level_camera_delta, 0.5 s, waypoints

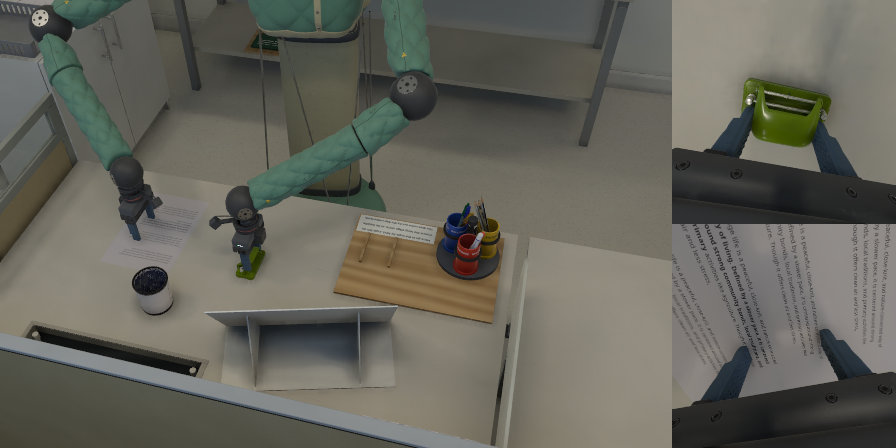R -604 1506 1441, 0 100 0, -29 0 -96, 80. L -272 1482 1293, 0 100 1, 29 -1 96, 65. Base. Camera 1519, -2 72 69, 100 3 0

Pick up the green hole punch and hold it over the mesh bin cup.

R499502500501500500499 L495480495499500501490 B500500500
